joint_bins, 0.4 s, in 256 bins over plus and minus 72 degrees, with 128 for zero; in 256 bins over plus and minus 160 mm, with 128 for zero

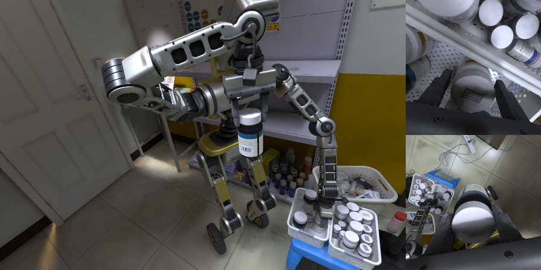R joints 139 38 -100 105 132 -100 88, 338 -138 1203, 1 0 -100, -36 -93 -1, 56. L joints 44 23 -118 42 -93 29 81, 365 261 490, 0 0 -100, 75 -67 0, 68. Torso joints 407. Base. Camera 693 -403 1448, -79 29 -53, 43 89 -15

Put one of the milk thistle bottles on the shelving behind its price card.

128 128 128 128 128 128 128 110 128 128 128 128 128 128 128 106 128 128 128 128
